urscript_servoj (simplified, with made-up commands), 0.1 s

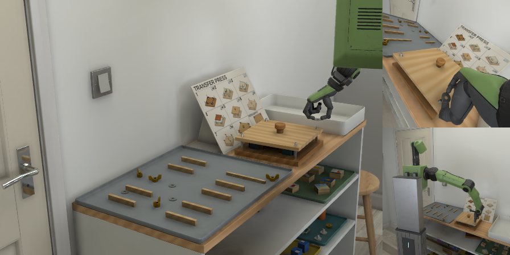R joints -56 75 75 24 72, 238 -550 102, -2 9 -100, 99 14 -1, 9, tips 17 29 107, 18 63 108, 7 44 66, -10 41 59. Torso joints 911. Base. Camera -29 1543 766, 33 -89 -31, -94 -34 -2
servoj([-0.9831, 1.3138, 1.3090, 0.4231, 1.2531])
rq_move(230)
set_thumb([0.017, 0.029, 0.107])
set_index([0.018, 0.063, 0.108])
set_middle([0.007, 0.044, 0.066])
set_ring([-0.010, 0.041, 0.059])
set_torso([0.911])
set_base([0.000, 0.000, 0.0000])

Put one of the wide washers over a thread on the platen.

servoj([-0.9805, 1.3090, 1.3128, 0.4120, 1.2594])
rq_move(241)
set_thumb([0.017, 0.031, 0.106])
set_index([0.018, 0.060, 0.107])
set_ring([-0.010, 0.041, 0.060])
set_base([0.000, 0.000, 0.0003])
